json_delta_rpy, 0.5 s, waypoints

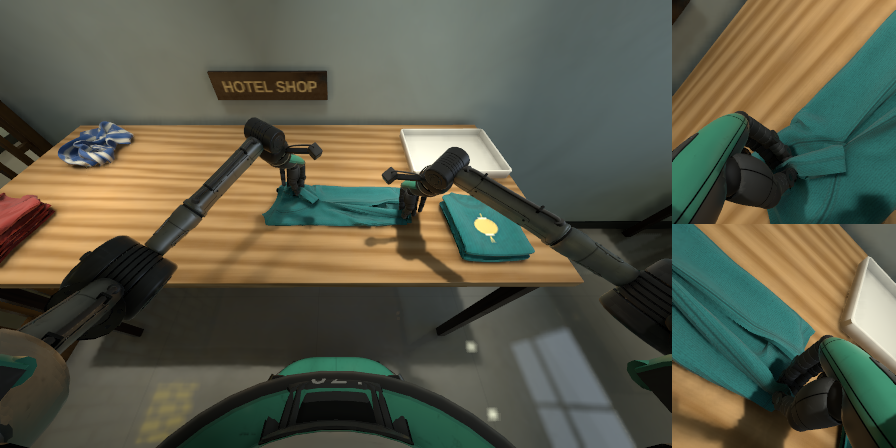R 516 -192 836, -21 0 -98, 98 1 -21, 0, tips 16 45 122, 19 59 126, 4 54 125, -13 50 122, -28 52 109. L 590 115 854, -20 5 -98, -95 23 20, 0, tips 17 -44 122, 21 -56 125, 5 -55 124, -13 -51 122, -28 -53 109. Base. Head 0 48. Camera 116 0 1324, 60 0 -80, 0 -100 0

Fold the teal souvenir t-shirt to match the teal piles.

{"right": {"position": {"x": -9.7, "y": 0.2, "z": 1.4}, "thumb": {"thumb_x": 2.9, "thumb_y": 22.4, "thumb_z": -11.3}, "index": {"index_x": 1.0, "index_y": -19.8, "index_z": -7.9}, "middle": {"middle_x": 0.6, "middle_y": -7.0, "middle_z": -3.3}, "ring": {"ring_x": 0.0, "ring_y": -0.1, "ring_z": 0.0}, "little": {"little_x": 0.1, "little_y": 0.0, "little_z": 0.0}}, "left": {"position": {"x": -20.5, "y": 2.0, "z": 3.6}, "rotation": {"roll": 0.0, "pitch": -0.7, "yaw": 0.1}, "thumb": {"thumb_x": 2.2, "thumb_y": -22.5, "thumb_z": -11.3}, "index": {"index_x": -1.4, "index_y": 15.9, "index_z": -7.0}, "middle": {"middle_x": 0.3, "middle_y": 6.4, "middle_z": -3.0}, "ring": {"ring_x": 0.0, "ring_y": -0.4, "ring_z": -0.1}, "little": {"little_x": 0.1, "little_y": 0.0, "little_z": 0.0}}}
